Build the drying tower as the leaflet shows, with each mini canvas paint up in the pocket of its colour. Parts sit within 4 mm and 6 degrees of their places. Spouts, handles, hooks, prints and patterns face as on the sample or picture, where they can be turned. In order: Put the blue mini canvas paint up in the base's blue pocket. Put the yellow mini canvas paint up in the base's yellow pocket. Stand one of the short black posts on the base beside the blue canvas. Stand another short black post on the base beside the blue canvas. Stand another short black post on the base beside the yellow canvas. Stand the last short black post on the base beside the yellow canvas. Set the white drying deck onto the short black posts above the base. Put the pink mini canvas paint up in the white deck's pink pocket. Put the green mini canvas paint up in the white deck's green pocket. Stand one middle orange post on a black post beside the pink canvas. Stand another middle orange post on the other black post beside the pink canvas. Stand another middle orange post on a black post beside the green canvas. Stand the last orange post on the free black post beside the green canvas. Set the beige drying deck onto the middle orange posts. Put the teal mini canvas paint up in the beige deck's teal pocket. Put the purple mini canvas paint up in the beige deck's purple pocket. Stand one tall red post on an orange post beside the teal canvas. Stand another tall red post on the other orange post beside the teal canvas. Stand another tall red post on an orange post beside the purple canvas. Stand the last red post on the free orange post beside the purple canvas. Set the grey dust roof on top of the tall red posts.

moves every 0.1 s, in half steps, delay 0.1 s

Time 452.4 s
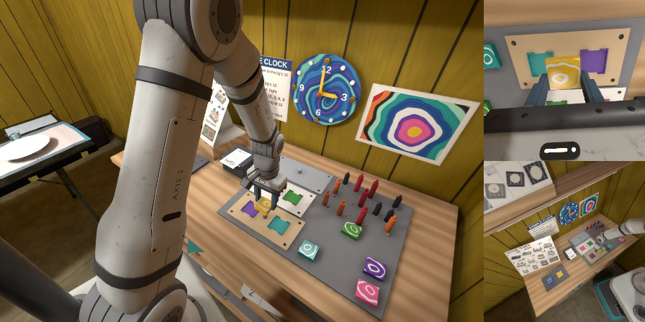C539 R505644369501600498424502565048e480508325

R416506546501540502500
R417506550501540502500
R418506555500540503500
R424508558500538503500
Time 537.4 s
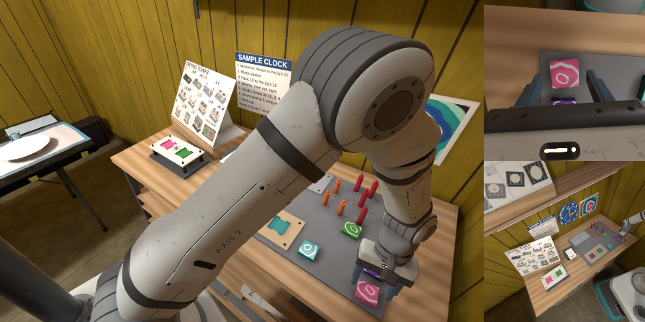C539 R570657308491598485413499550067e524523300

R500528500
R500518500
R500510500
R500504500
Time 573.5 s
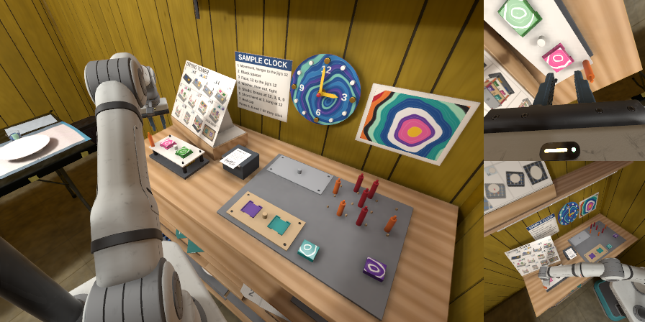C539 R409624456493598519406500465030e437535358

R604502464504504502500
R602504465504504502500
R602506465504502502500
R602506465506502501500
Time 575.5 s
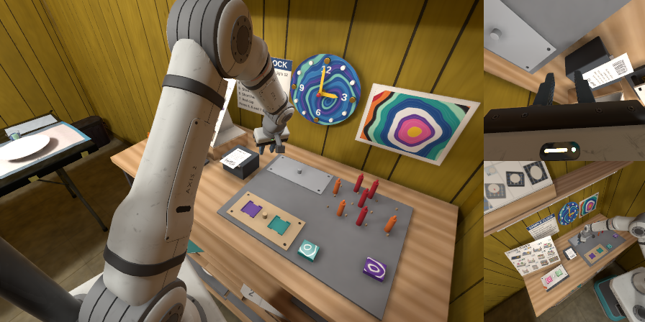C539 R519631418489592539403499475030e490517334

R602510465506502501500
R602510465506502501500
R602510465506504501500
R602512465
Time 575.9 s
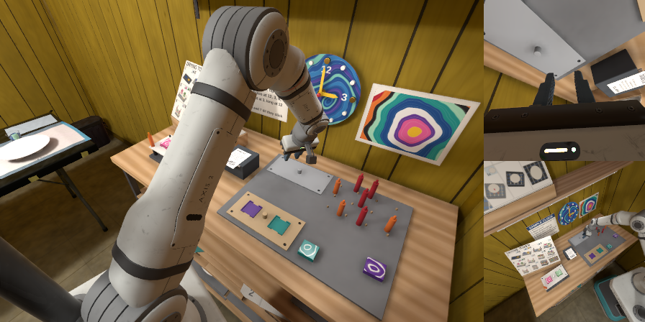C539 R541633411489590543403499477030e502522331

R601514463504502499500
R600514465506504501500
R592512468506504501500
R582514471
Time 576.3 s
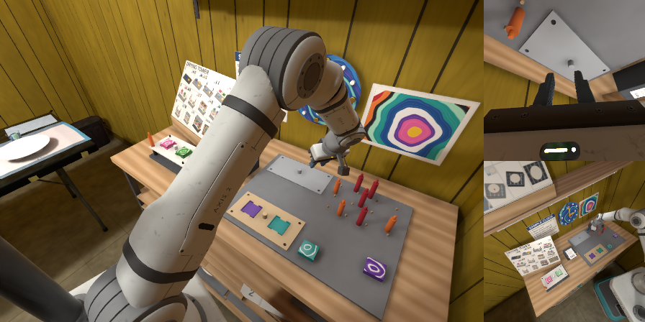C539 R563636403489588546402499479030e514528327

R565516476503502500500
R549516481503502500500
R530512489503502500500
R516510495
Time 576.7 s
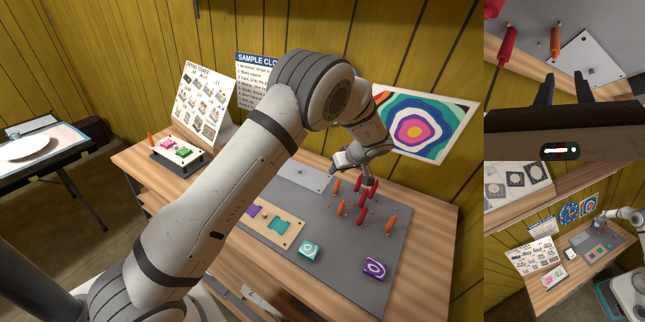C539 R576639399489587548402499480030e521534326

hold
R503502500
hold
hold
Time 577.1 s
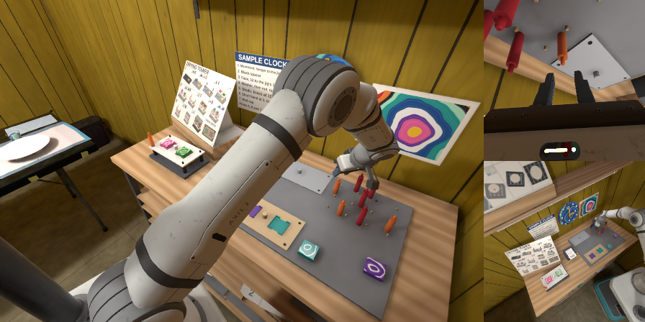C539 R577640398490587549402499481030e522535326

hold
R499516498
R499534498
R502548499500502500500
R502550499
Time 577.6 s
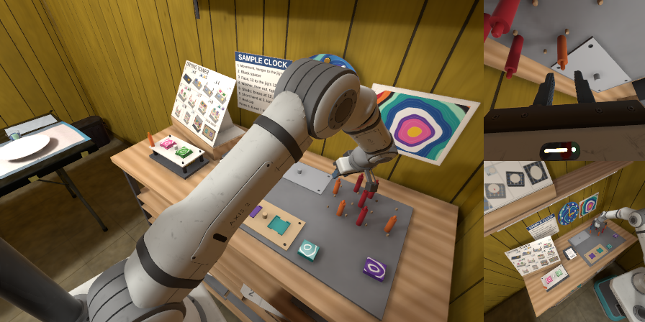C539 R577645398490587549402499481030e523538327

R500546500
R500536500
R500524500
R500512500
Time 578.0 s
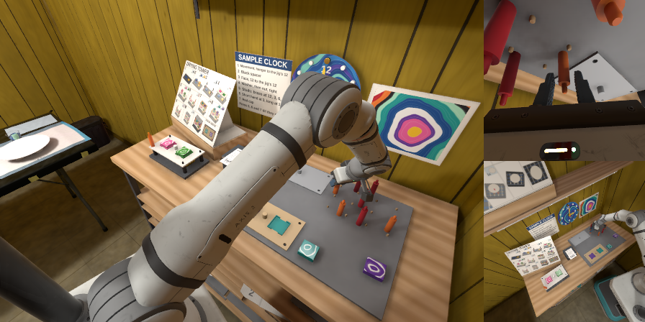C539 R577654398490587549402499481030e526543328

R499504498
hold
R500500500
R500500500500500500470
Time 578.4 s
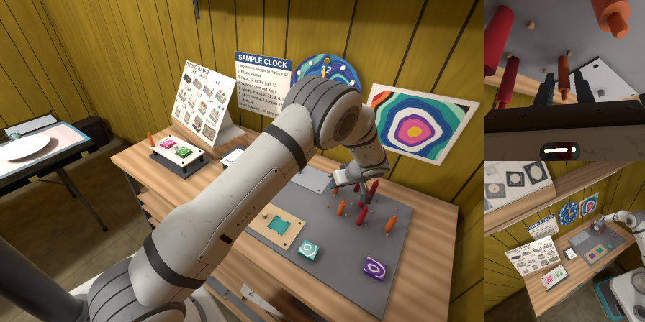C539 R577655398490587549402499482030e526543329

hold
hold
hold
hold
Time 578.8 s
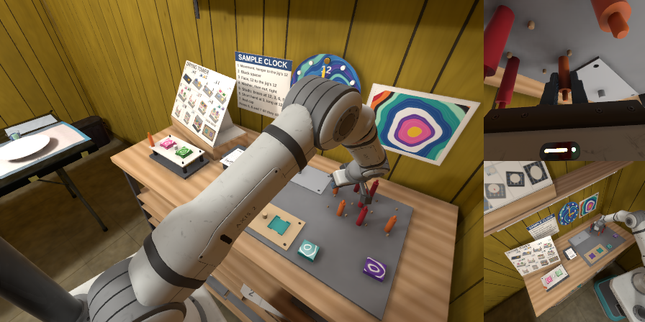C539 R577655398490587549402499482017e526543329

hold
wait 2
R500482500
R497462500
R485438504
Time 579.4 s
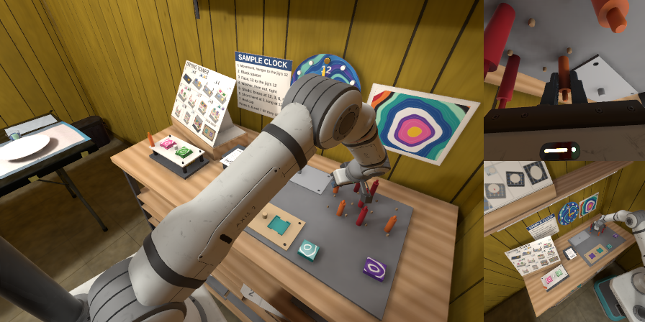C539 R577652398490587549402499481016e525541328

R469422509
R444422516
R421432522
R406450526
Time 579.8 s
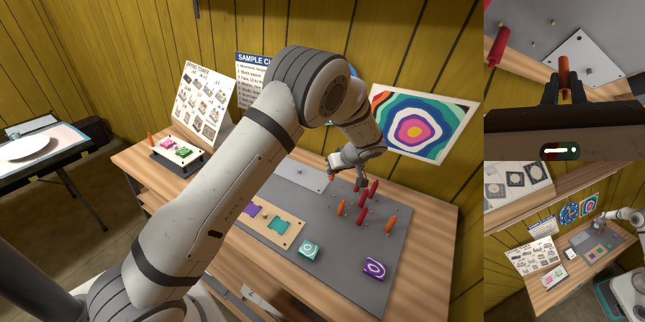C539 R566636401491587549402500482016e515528326

R398464529
R394474530
R394482530
R392488532
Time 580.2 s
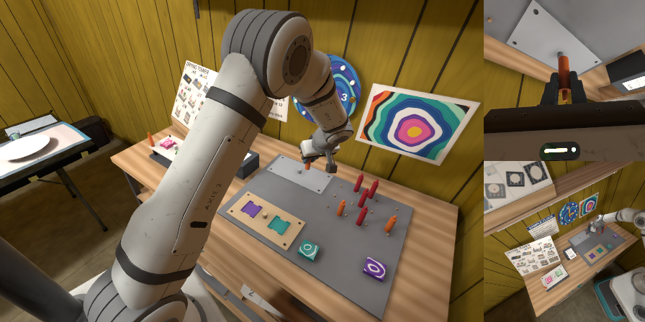C539 R544630408491587549402500482016e501519327

R392492532
R392494532
R392494532
R392496534
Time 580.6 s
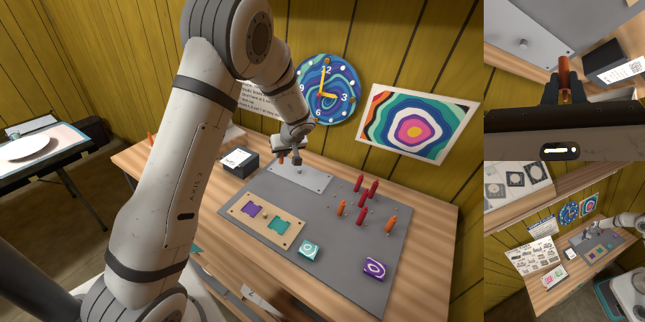C539 R521629414491587549402500482016e489514329

R393496539
R394496540
R395496542
R397496544
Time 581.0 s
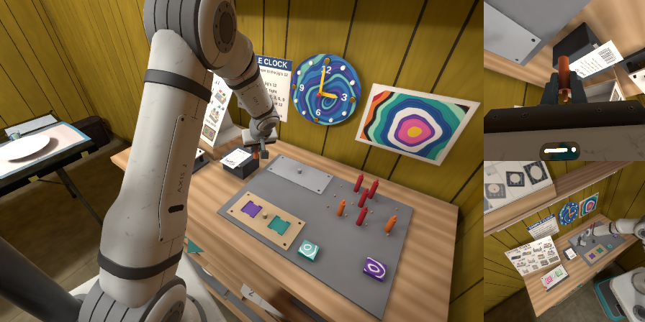C539 R498628423491587548402500482016e478512333

R398496545
R399496549
R399496552
R400496554
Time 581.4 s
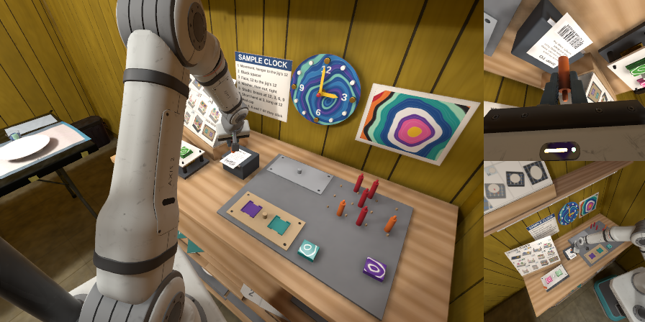C539 R476628433491587548402500482016e468513338

R403496554
R405494557
R405496560
R404496563
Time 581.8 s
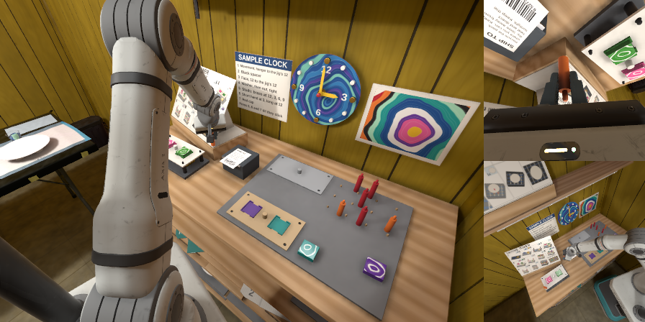C539 R456627445491587548402500481016e458517344

R406496562
R407496563
R408496565501498502500
R410498566
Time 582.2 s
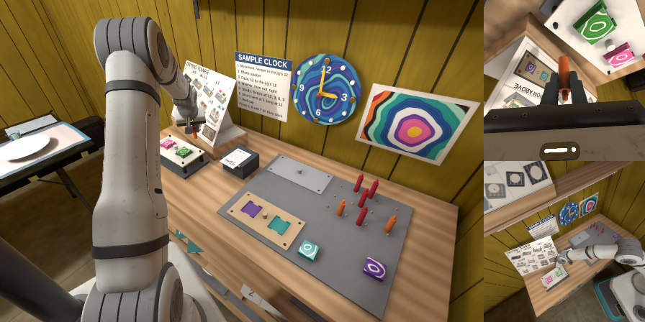C539 R436626459491587548402500481016e449525352

R410498566
R410498566
R411498565
R418500560
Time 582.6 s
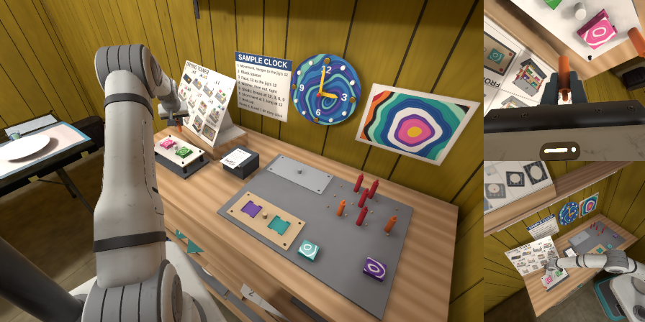C539 R417626473491587548402500481016e439538361

R425504554
R442508543
R458512531
R478514517500500500500
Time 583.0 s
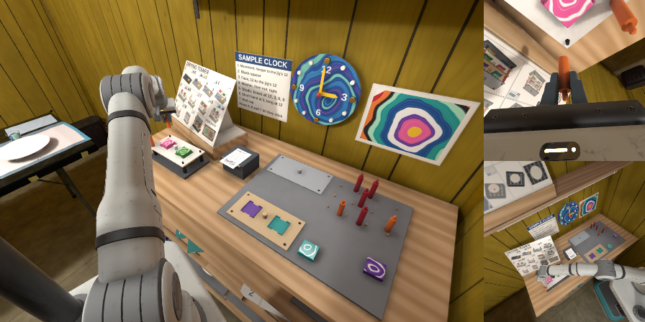C539 R404628483490587548402500481016e432552367

R492514506
R500508500
R502504499
hold
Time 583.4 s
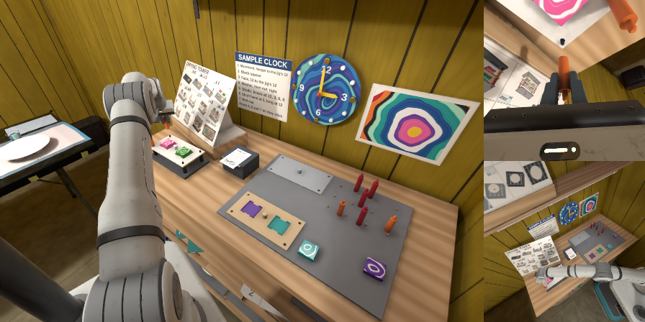C539 R403630483491587548402500481016e432555368

hold
hold
R500510500
R499520498
R500528500502500499500
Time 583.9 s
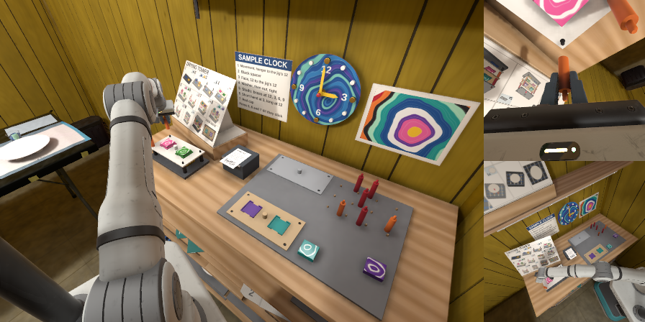C539 R403632483491587548402500481016e431556369

R500526500
R500524500
R500522500
R500518500
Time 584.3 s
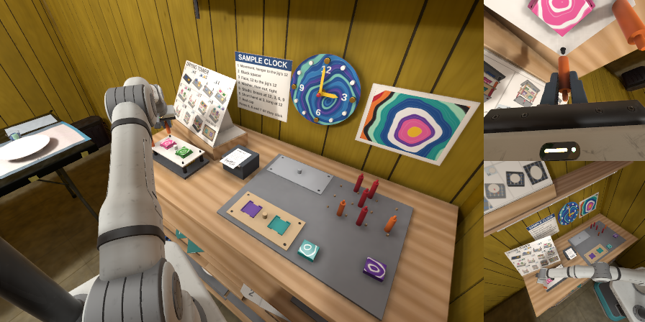C539 R403637483491587549402501481016e431558369

R500514500
R499510498
R500510497
R500512497
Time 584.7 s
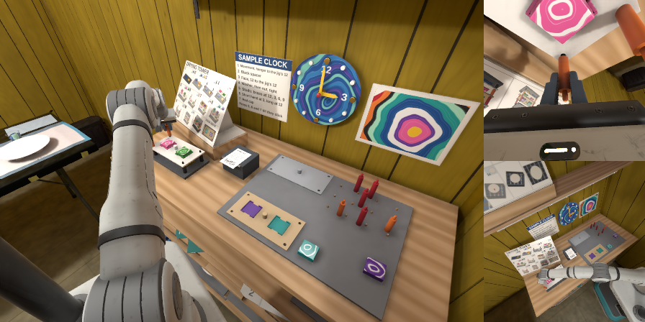C539 R403640483491587549402501481016e431559370

R500518497
R500522497
R500524497
R502528499
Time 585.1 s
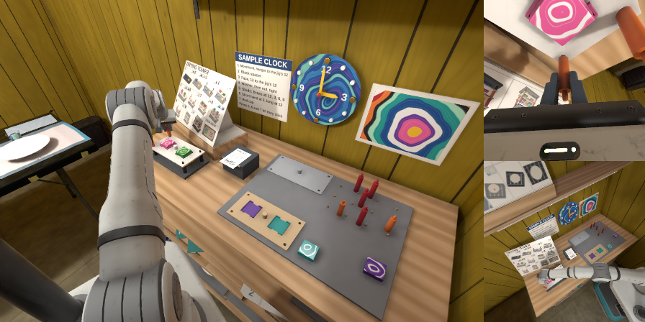C539 R403641483491586550402501481016e431559370

R500532500
R500534500
R500536497
R500540497
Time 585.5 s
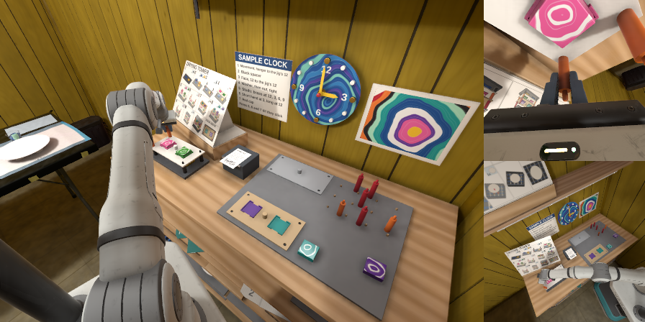C539 R403642483491586550402501481016e431559370

R502546499
R500550500
R500556500
R500558500
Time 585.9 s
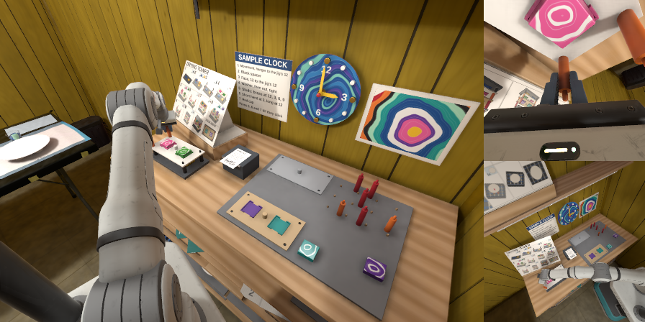C539 R403642483491585551402501481016e431560370

R502560499
R500562497
hold
R500560497
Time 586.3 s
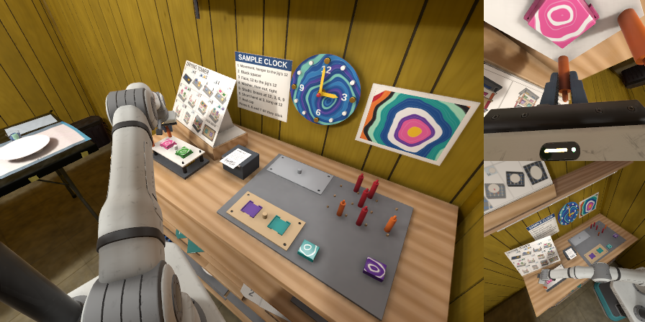C539 R403642483490585552402500481016e431559370

hold
R500558497
R500544497
R500530497
R500516497
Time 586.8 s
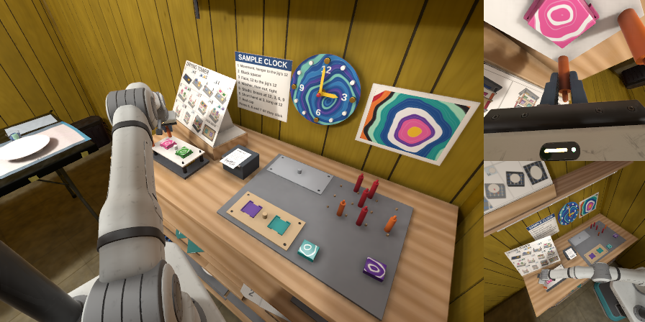C539 R403642483490585551402500481016e431559370

R500506497
R500502497
R500500497497500500510
R500500497497500500509
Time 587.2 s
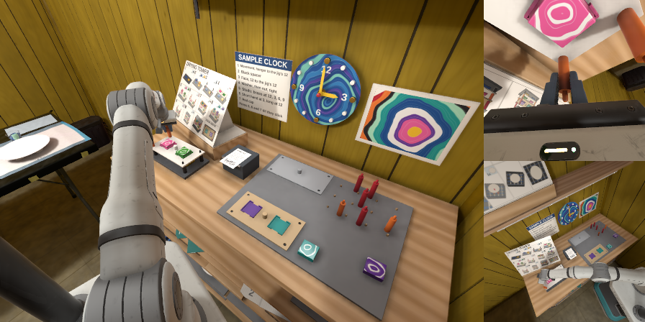C539 R403642483491586550402500481016e431559370

hold
hold
R500496500
R502482499
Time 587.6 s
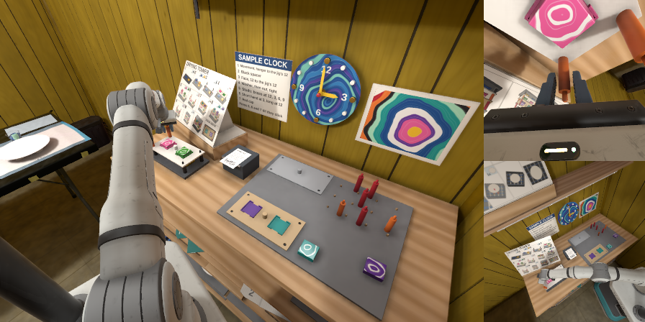C539 R403642483491587548402500481025e431559370

R500464500
R500440500
R506426495500500500505
R535432477
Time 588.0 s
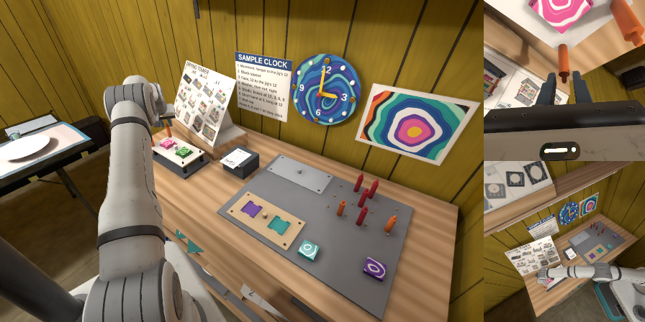C539 R403630483491587549402500481025e432553368

R568456457497500500500
R586478445494500499500
R591492441492500499500
R591498438490500497500
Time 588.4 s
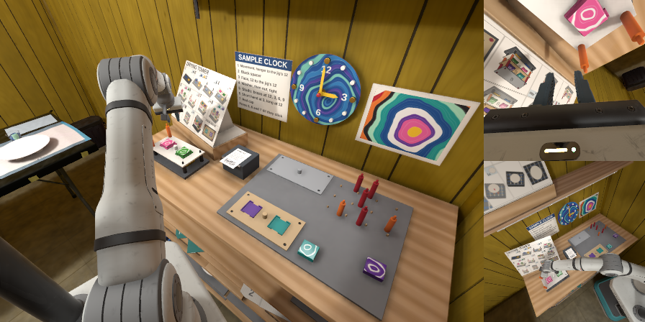C539 R420624472491588546402500481030e440537360

R593500437490500497500
R594504438492500499500
R594504441492500499500
R592506440490500497500
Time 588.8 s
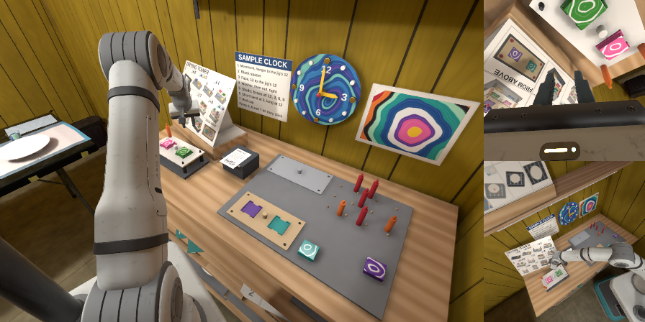C539 R440624459492591541402500481030e450527353

R592506440490500497500
R592508440490500497500
R592508440490500497500
R592508440490500497500
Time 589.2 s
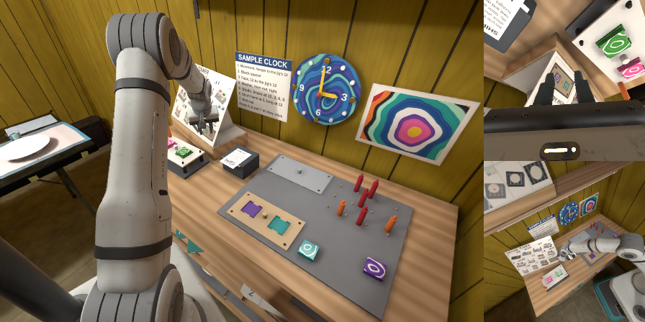C539 R459626446493594535402500480030e459520347

R592508440490500497500
R592508440493500498500
R592508440493500498500
R592508440490502497500
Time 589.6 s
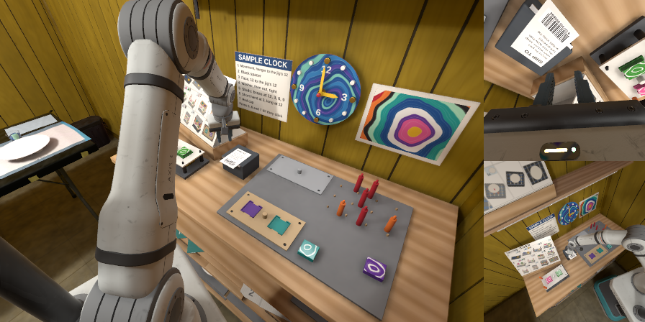C539 R479627433494595529402500480030e468516342

R591508438490502497500
R592508440490500497500
R594508438490500497500
R594510438490500497500
